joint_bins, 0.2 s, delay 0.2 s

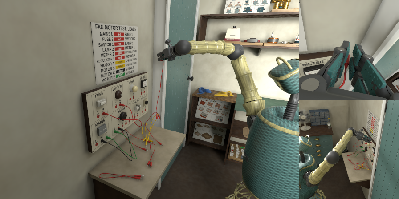R joints 163 31 44 98 -105 -91 -90, 747 -327 1358, 62 -71 -33, -75 -66 0, 11. Torso joints 420. Base. Camera 617 921 1500, 15 -93 -34, -99 -17 2

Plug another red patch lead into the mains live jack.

127 126 128 127 129 128 129 13 128 128 128 128
